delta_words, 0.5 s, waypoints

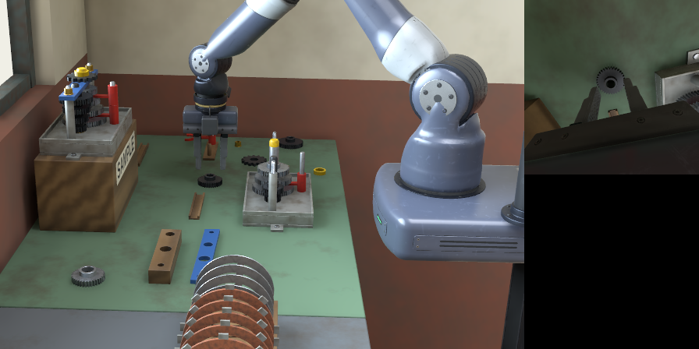R -97 622 1673, 0 100 1, 100 0 1, 40. Camera 669, 1 36 93, 100 -2 0

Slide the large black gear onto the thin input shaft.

R left 1 down 23 away 1 ccw 3 close 8
